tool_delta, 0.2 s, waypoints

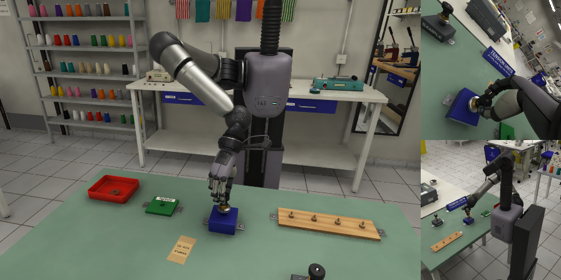R 35 403 540, 0 100 0, -50 0 -87, 26, tips 13 20 105, 20 59 105, 6 59 106, -8 34 55. Base. Camera 501, 0 42 91, 100 0 0

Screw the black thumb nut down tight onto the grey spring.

R500500500500500504492t500502500i500495500m500494500r500500500 B500500500
